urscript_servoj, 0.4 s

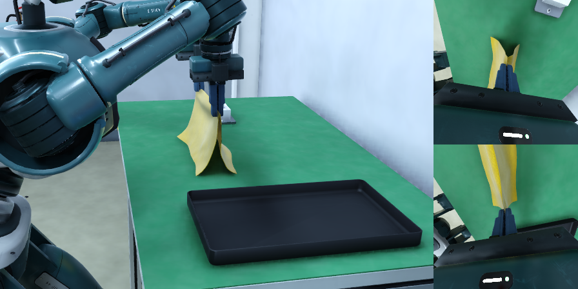R joints 120 -10 -105 78 122 -77 -9, 389 136 145, 4 2 -100, 100 0 4, 2. L joints 121 76 -105 112 -78 98 -54, 389 361 146, 4 -3 -100, 100 -1 4, 2. Torso joints 296. Base. Camera 129 -1035 487, 21 92 -33, 98 -21 2
servoj([2.1007, -0.1684, -1.8281, 1.3611, 2.1270, -1.3518, -0.1640]) # right
rq_move(250) # right
servoj([2.1034, 1.3274, -1.8359, 1.9552, -1.3547, 1.7114, -0.9450]) # left
rq_move(250) # left
set_torso([0.296])
set_base([0.000, 0.000, 0.0000])

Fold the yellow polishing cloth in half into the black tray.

servoj([2.1413, -0.0704, -1.7844, 1.3220, 2.1239, -1.4484, -0.4670]) # right
rq_move(246) # right
servoj([2.1911, 1.2627, -1.7701, 1.9994, -1.2376, 1.7763, -0.6029]) # left
rq_move(247) # left
set_base([0.000, 0.000, 0.0001])
